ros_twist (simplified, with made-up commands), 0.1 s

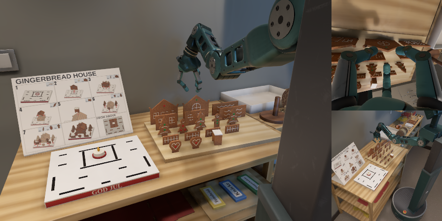R 685 116 171, 16 -21 -96, -10 -98 19, 46, tips 0 -31 153, 27 16 153, -27 16 152. Base. Camera -325 243 448, 93 0 -36, -1 -100 -2

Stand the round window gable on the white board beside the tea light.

twist: {linear: {x: 0.009, y: -0.031, z: -0.090}, angular: {x: 0.14, y: 0.20, z: -0.36}}
gripper: {position: 0.047}
thumb: {thumb_x: 0.000, thumb_y: 0.000, thumb_z: 0.000}
index: {index_x: 0.000, index_y: 0.000, index_z: 0.000}
middle: {middle_x: 0.000, middle_y: 0.000, middle_z: 0.000}
cmd_vel: {linear: {x: 0.000, y: 0.000}, angular: {z: 0.00}}
